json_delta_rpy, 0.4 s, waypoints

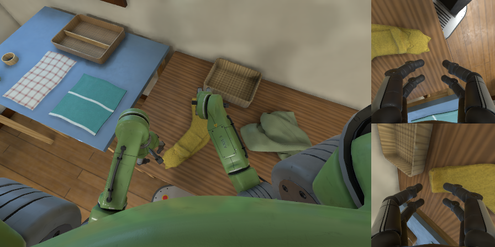R 500 -140 101, 58 -6 -81, -80 18 -58, 40, tips 18 -28 147, 18 28 147, -18 28 146, -18 -28 146. L 286 101 128, 0 1 -100, -56 83 1, 35, tips 18 26 147, 18 -25 146, -18 -25 146, -18 26 147. Base. Head -8 66. Camera 90 -8 804, 40 -6 -91, -14 -99 0

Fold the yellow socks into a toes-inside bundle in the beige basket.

{"right": {"position": {"x": 42.7, "y": -6.6, "z": 0.1}, "rotation": {"roll": 1.8, "pitch": 25.5, "yaw": 4.6}, "thumb": {"thumb_x": 0.0, "thumb_y": -0.1, "thumb_z": 0.0}, "index": {"index_x": 0.0, "index_y": 0.2, "index_z": -0.1}, "middle": {"middle_x": 0.0, "middle_y": 0.1, "middle_z": 0.0}, "ring": {"ring_x": 0.0, "ring_y": 0.0, "ring_z": -0.1}}, "left": {"position": {"x": 12.7, "y": -113.0, "z": -60.5}, "rotation": {"roll": -0.5, "pitch": 0.1, "yaw": 8.2}, "thumb": {"thumb_x": 0.0, "thumb_y": -0.7, "thumb_z": -0.4}, "index": {"index_x": 0.0, "index_y": -0.2, "index_z": 0.1}, "middle": {"middle_x": 0.0, "middle_y": -0.2, "middle_z": 0.1}, "ring": {"ring_x": 0.0, "ring_y": 0.4, "ring_z": 0.1}}, "base": {"forward": 0.1, "left": 0.1, "turn_left": 0.0}}
